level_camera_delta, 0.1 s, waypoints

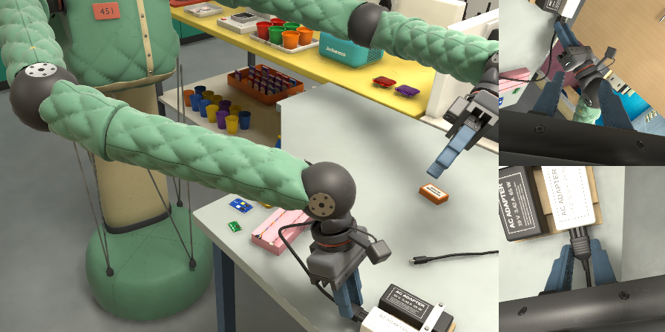R 167 601 479, 26 94 -22, -64 -1 -77, 23. L 308 407 597, -65 52 -55, -12 -79 -61, 44. Camera 639, 0 57 82, 100 0 0

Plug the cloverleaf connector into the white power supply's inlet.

R505500496500500500477 L500501499499500501500
